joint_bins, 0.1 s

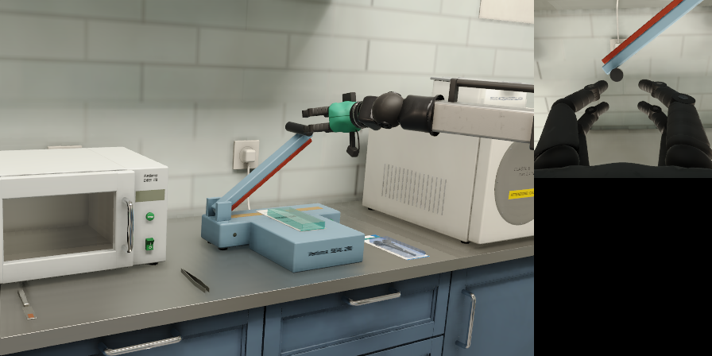R joints 21 124 172 -60 -27 -27, 944 -449 312, 69 -69 -22, 71 71 0, 42, tips 18 -28 147, 18 30 147, -18 30 147, -18 -30 147. Torso joints 917. Camera 726 1132 486, 20 -96 -20, -97 -22 6

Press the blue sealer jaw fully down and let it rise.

130 133 133 116 132 139 66 128 130 128 128 127 128 128 127 128 128 129 128 128
